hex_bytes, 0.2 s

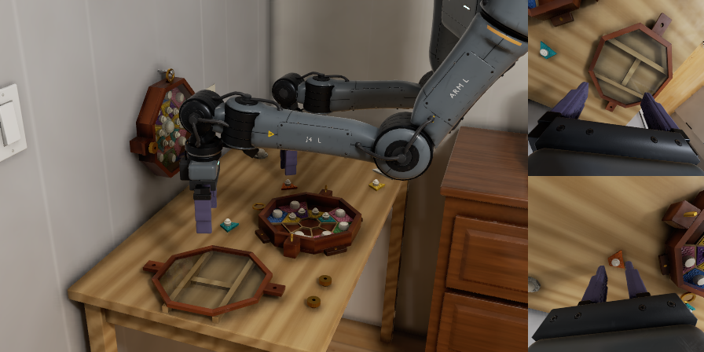R 63 660 1501, 0 100 0, 23 0 -97, 34. L -111 581 1092, 0 100 0, -2 0 -100, 94. Base. Camera 719, 0 42 91, 100 0 0

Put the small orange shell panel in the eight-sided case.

8037FD8077F68027F1A3B800800800800800800000800800800
